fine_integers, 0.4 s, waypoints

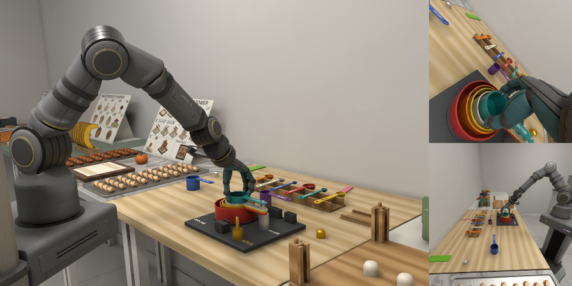R 401 -323 83, 0 2 -100, 88 -48 -1, 49, tips 12 8 105, 18 70 106, 3 70 105. Base. Camera -657 -732 444, 90 40 -19, 39 -92 -6
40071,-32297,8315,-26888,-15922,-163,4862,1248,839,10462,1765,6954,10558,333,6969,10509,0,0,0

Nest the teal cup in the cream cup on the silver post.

40014,-32309,8050,-26863,-15900,-174,5100,1236,706,10456,1785,7098,10535,328,7105,10530,2,-2,0
